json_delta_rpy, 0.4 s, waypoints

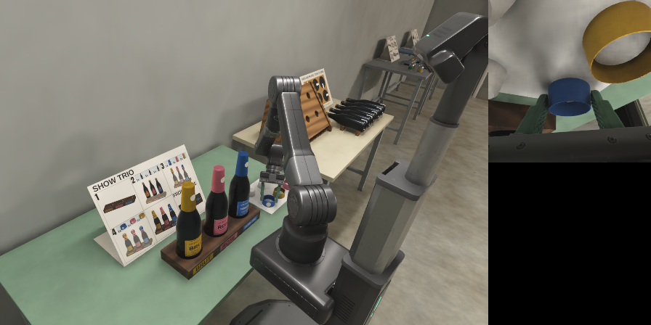R 376 -223 752, -37 46 -81, -78 -63 -1, 57. Base. Camera -273 687 1609, 57 -63 -52, -70 -71 9

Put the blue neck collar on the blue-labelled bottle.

{"arm": {"position": {"x": 6.7, "y": 17.8, "z": 144.5}, "rotation": {"roll": -0.4, "pitch": 0.4, "yaw": 13.0}, "grip": 0.43}, "base": {"forward": 0.0, "left": -0.1, "turn_left": 0.0}}
